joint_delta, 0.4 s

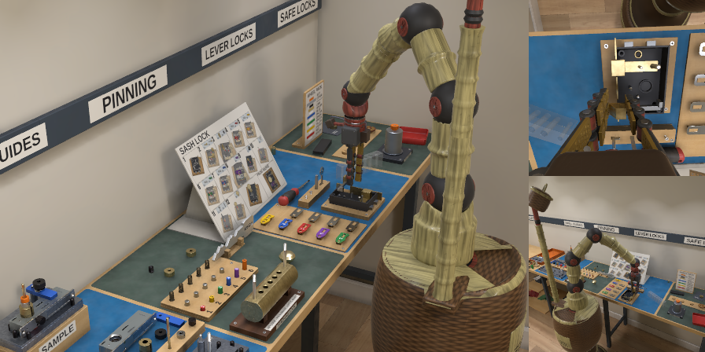R joints 39 4 34 100 0 43 140, 414 -314 75, -1 0 -100, -2 100 0, 27. Torso joints 176. Base. Camera -401 1773 1137, 43 -79 -43, -88 -47 0

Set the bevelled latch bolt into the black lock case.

R501502502500502497505491 B500500500
